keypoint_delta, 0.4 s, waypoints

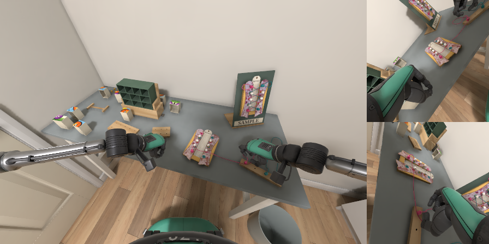R 280 489 252, 6 99 10, -58 -5 82, 8, tips 18 31 106, 18 64 108, 6 43 74, -10 40 66, -22 39 60. L -99 465 256, 0 100 0, -61 0 -79, 0, tips 13 -41 123, 18 -52 126, 6 -44 68, -10 -42 60, -22 -40 54. Base. Head 0 41. Camera 537, 0 72 69, 100 0 0

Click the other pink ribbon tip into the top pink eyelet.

R500522497497499505503500497t500500500i501500500m500500500r500500500l500500500 L500500500497500496503500503t501497498i500504499m500500500r500500500l500499499 B500500500
